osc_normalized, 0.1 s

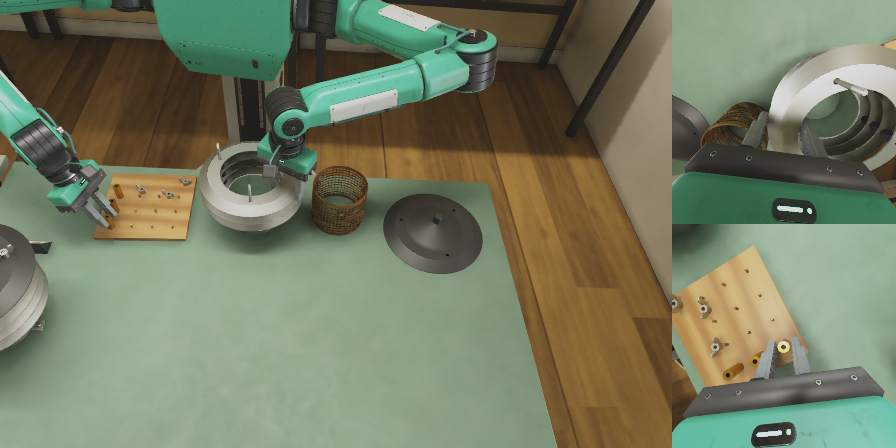R 574 -175 46, 6 38 -93, 99 -17 -1, 21. L 507 215 142, -1 0 -100, -35 -94 0, 47. Camera 1215 336 945, -62 -1 -79, -11 99 8

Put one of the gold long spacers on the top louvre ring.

[0.002, 0.000, -0.001, 0.000, 0.000, 0.000, 1.00, 0.000, 0.000, 0.000, 0.000, 0.000, 0.000, 0.33]
